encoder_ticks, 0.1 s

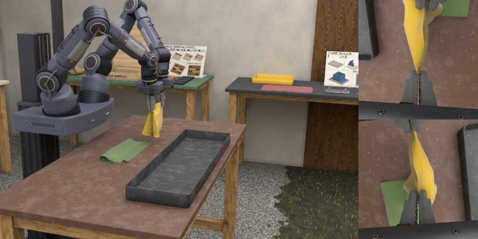R joints -9 46 29 102 -41 50 -24, 418 27 172, 1 16 -99, 100 -6 0, 3. L joints -9 32 6 110 -31 48 -57, 426 132 171, 0 0 -100, -100 6 0, 3. Torso joints 573. Base. Camera 1122 -1777 618, -29 92 -25, 95 31 1
1948,2568,2381,3212,1581,2612,1771,3,1944,2410,2115,3295,1696,2596,1404,3,573,0,0,2048

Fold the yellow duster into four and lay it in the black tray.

1947,2566,2381,3215,1581,2611,1773,5,1943,2408,2115,3298,1696,2595,1406,0,573,26,-34,2047
